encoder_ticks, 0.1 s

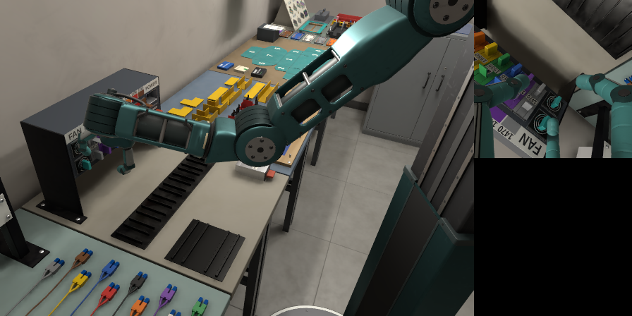R joints -1 36 68 -61 -97 -73, 622 -147 191, 33 -38 -87, 36 90 -25, 77, tips 0 -44 153, 38 22 152, -45 26 154. Torso joints 811. Base. Camera 393 552 684, -7 -81 -58, -100 4 7
2042,2461,2824,1358,948,1216,77,0,-44,153,38,22,152,-45,26,154,811,0,0,2048

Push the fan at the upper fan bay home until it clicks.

2034,2359,3007,1352,906,1136,101,0,-45,153,40,23,152,-74,43,147,811,0,0,2048
